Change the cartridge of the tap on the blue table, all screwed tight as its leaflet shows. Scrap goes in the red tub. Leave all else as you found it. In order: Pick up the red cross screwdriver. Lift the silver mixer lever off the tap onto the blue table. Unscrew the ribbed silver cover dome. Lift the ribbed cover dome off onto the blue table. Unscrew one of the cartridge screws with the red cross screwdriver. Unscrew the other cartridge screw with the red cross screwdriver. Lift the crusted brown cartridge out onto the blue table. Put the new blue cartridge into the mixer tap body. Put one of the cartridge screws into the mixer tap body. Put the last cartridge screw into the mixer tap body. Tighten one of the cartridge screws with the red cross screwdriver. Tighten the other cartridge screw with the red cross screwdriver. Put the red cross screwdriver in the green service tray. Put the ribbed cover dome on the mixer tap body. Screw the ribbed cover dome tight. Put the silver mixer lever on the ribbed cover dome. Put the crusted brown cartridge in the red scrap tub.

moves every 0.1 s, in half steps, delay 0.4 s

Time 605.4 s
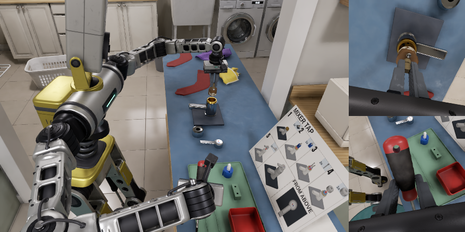C538 R517653366513571570598500482029e440617308 L547669532501600500400501495009e478627550

L504592436
L505596441
L503596445
L500594450
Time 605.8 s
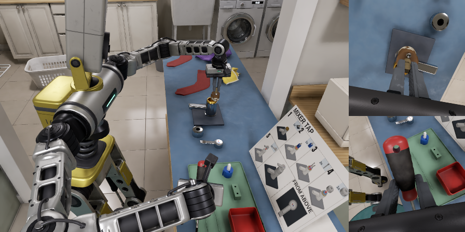C538 R517653366513571570598500482029e440617308 L547669515500600501400500495009e484628546

L500582462
L501564477
L502546490
L500530497
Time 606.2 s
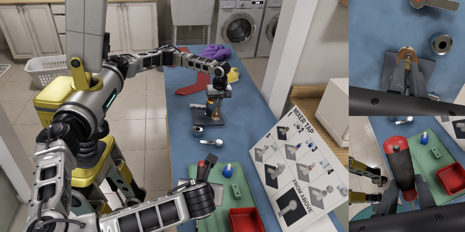C538 R517653366513571570598500482029e440617308 L548690502500600500400500496009e488636541

L500516500
hold
hold
hold
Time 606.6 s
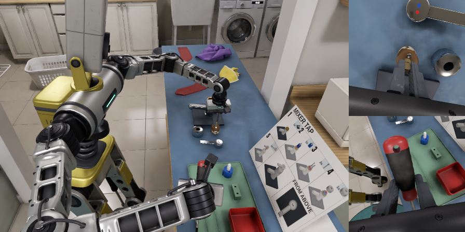C538 R517653366513571570598500482029e440617308 L548704496500600500400500496009e490641537

L500500500500500500519
hold
hold
hold
hold
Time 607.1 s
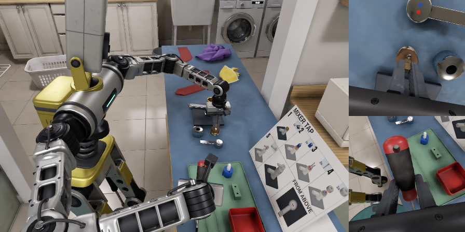C538 R517653366513571570598500482029e440617308 L548706496500600500400500496009e490642537

hold
L499476490
L501454475
L505452441e528484474
L506468410
L507480393
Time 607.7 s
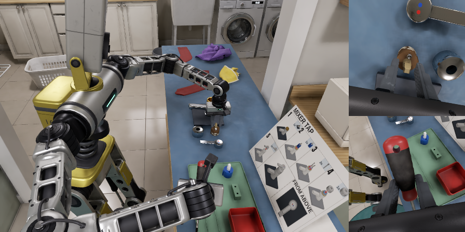C538 R517653366513571570598500482029e440617308 L548706496500600500400500496028e490642537

L507488390500498500500
L507490390
L505490388
L505490388500498500500
